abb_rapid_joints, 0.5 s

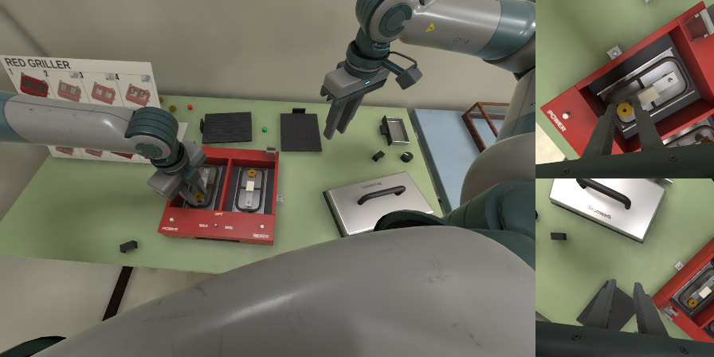R joints 85 64 -73 139 -82 99 64, 407 -301 188, 0 1 -100, -19 98 1, 30. L joints 92 28 -108 133 79 -77 149, 409 89 55, 0 0 -100, 68 -73 -1, 30. Torso joints 742. Base. Camera 118 -22 589, 46 -15 -87, -32 -95 0
T_ROB_R: MoveAbsJ [84.7,64.2,-73.1,138.6,-82.3,99.5,63.9], vmax, fine, tool0;
T_ROB_R: g_MoveTo 30.4;
T_ROB_L: MoveAbsJ [91.6,27.7,-107.5,132.7,79.5,-77.0,149.1], vmax, fine, tool0;
T_ROB_L: g_MoveTo 29.9;
Set_torso [741.6];
Set_base [0.0,0.0,0.0];

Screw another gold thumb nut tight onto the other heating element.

T_ROB_L: MoveAbsJ [91.4,28.1,-107.4,133.1,78.9,-76.7,149.7], vmax, fine, tool0;
T_ROB_L: g_MoveTo 15.9;
